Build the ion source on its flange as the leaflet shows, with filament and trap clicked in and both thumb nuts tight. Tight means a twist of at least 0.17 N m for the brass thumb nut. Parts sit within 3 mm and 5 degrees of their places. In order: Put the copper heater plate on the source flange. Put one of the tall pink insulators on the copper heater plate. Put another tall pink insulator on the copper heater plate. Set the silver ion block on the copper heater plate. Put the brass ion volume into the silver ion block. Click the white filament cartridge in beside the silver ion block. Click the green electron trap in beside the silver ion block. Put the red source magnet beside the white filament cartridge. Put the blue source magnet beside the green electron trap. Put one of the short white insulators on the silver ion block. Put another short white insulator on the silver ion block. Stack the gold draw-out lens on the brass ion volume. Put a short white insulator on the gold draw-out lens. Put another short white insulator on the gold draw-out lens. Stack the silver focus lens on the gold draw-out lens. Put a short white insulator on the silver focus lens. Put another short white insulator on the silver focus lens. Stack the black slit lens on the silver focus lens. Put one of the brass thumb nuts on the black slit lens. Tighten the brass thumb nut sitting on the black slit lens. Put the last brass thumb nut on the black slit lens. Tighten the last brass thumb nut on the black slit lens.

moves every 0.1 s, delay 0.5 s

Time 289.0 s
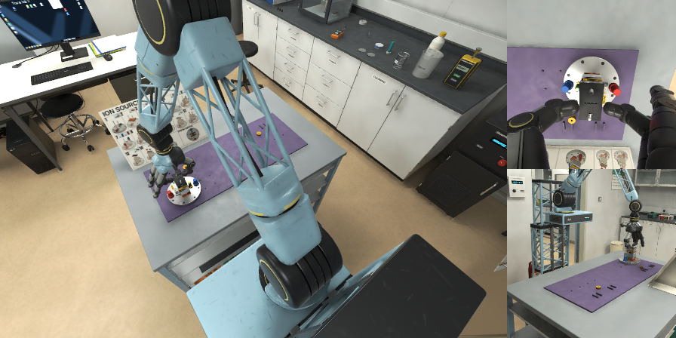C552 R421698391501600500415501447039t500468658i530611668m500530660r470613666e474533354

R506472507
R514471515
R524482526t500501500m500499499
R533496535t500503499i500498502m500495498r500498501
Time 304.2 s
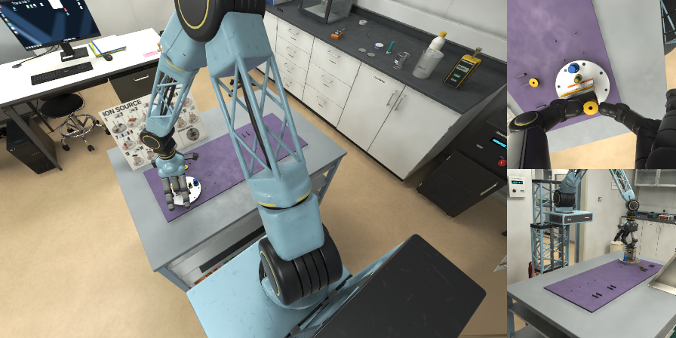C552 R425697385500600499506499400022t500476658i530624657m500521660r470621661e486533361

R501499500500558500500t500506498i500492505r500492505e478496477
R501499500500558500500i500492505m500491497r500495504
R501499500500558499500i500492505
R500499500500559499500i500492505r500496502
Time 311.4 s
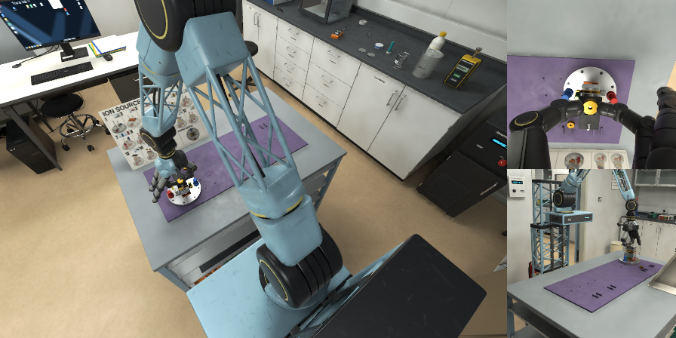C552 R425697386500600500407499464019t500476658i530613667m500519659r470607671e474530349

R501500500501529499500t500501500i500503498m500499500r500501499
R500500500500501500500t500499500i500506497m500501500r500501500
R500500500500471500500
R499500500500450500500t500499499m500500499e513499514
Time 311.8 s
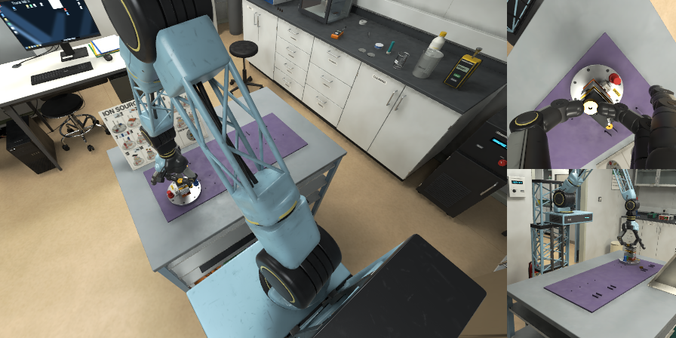C552 R425697386500600499410500544019t500476658i530602673m500519660r470604673e466529342

R499500499500441500500t500499500m500501500
R499500499500440500500t500497500i500502498m500503500r500502499
R500500500500441500500t500497500m500504500r500503498
R500500500500442500500m500502500r500502499
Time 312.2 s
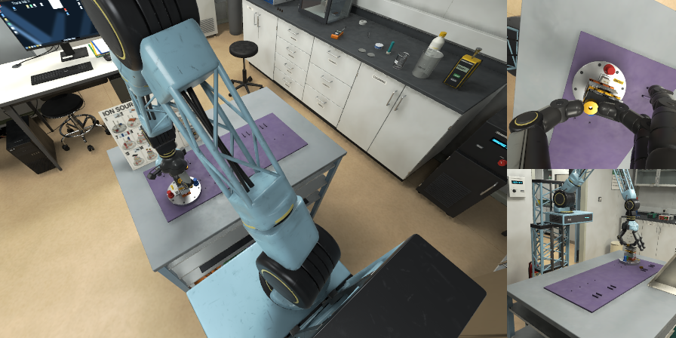C552 R425697386500600500415500553021t500475658i530606671m500520660r470603674e465529341

R500500499499442500500t500501500i500508495m500501500r500509494
R500500499499442500500i500512492r500511492
R501500500499441500500i500512491r500508494
R500500499500442501500i500508494m500501500r500511491
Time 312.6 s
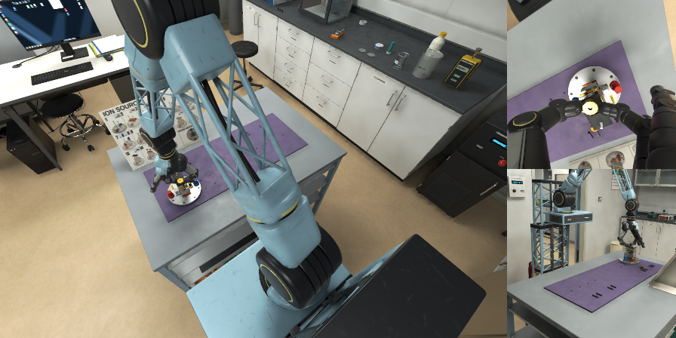C552 R424697386500600500407500463027t500472658i530608669m500523660r470605672e472529348

R501500499500443501500i500504496r500511491
R501500499500450500500t500502500i500504497m500498500r500512490e516506515
R500500500500469500500t500501500m500499500r500509492
R499500500500488500500t500502499i500499501m500496499r500505495
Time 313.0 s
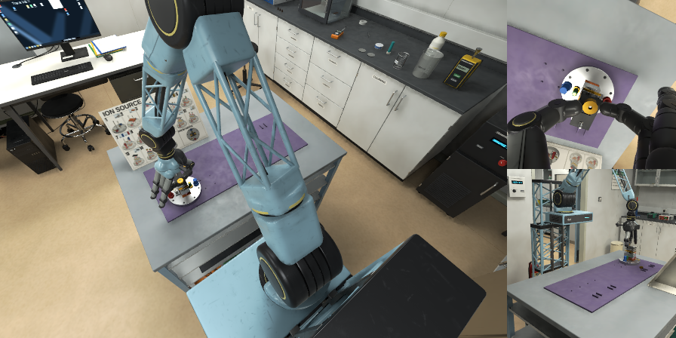C552 R425697385500600500455500411027t500473658i530620661m500523660r470611668e481531356

R500500500500500500500t500499500i500499501m500500501r500504496
R501500500500509500500t500503500i500501499m500497500r500505496
R500500500500528500500t500501500
R499499500500546500500t500504498i500499501m500494497r500502498
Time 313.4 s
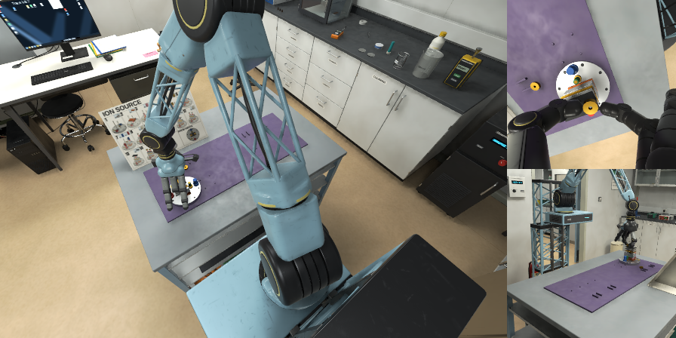C552 R425697385500600500521500402025t500474658i530625657m500523660r470620661e487533362

R499500501500556500500t500505498i500494505m500492496r500496503
R500500501500559500500t500506497i500491507m500492496r500492506
R501499501500559500500t500506498i500491507m500492497r500493505
R501499500500559500500i500492506r500496503
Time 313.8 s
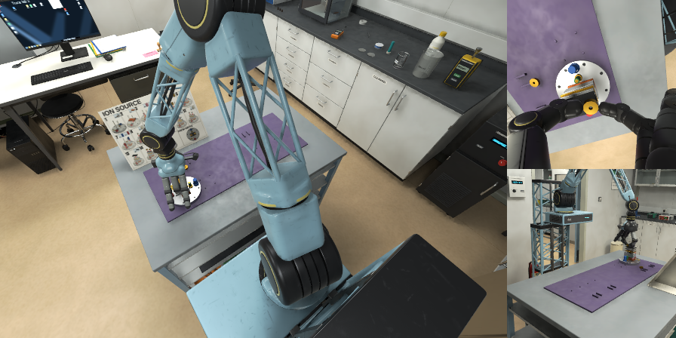C552 R425697385500600500507500400022t500475658i530623658m500521660r470621660e486533361

R501499500500559500500t500506498i500492505m500491497r500499500
R501499500500559499500i500492505m500491496r500501499
R501500500500558499500i500493504r500501499
R500500499500558499500i500493504e477499477
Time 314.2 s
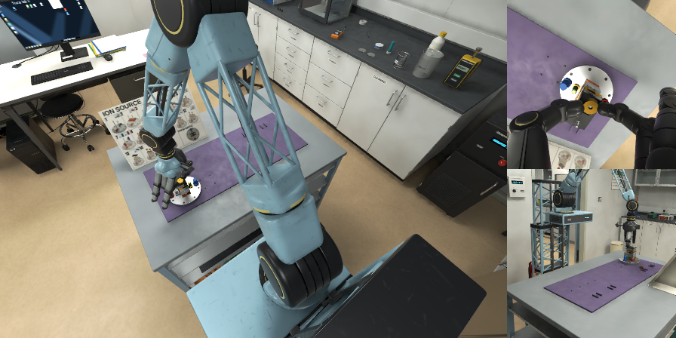C552 R425697386500600500433500426019t500476657i530615665m500519659r470610669e478530354

R500499499501558500500i500494503m500492497
R500499499501553500500t500503498i500497502m500495498r500503498
R500500499500534500500t500501499i500502499m500498499r500501499
Rt500499500i500504498m500500499r500501500
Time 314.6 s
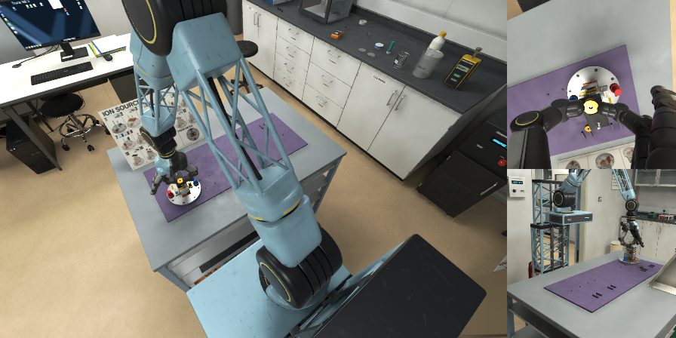C552 R425697386500600499400500500019t500477658i530606671m500519660r470604673e471529346

hold
Rt500499500m500501500
Rm500501500
Rt500498500i500503498m500504500r500502499
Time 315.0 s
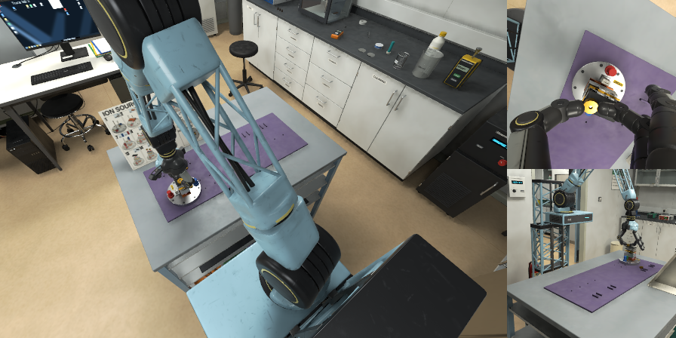C552 R425697386499600500424500565020t500476658i530602674m500519660r470602674e464529339

R501500500t500497500
R501500500500486500500m500502500r500502499
R500500500500464500500t500499500i500504497r500504497
R500500501500447500500t500501500i500510493r500509494
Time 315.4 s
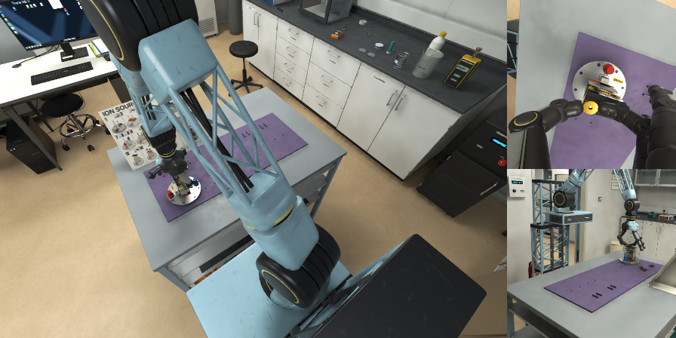C552 R425697386499600500424500565023t500475658i530604672m500521660r470604673e463529339

R499499501500441500500i500513491r500514489
R499499500500441500500i500512491r500513490
R500500499500441500500i500508494r500508494
R500501499500442500500r500506495
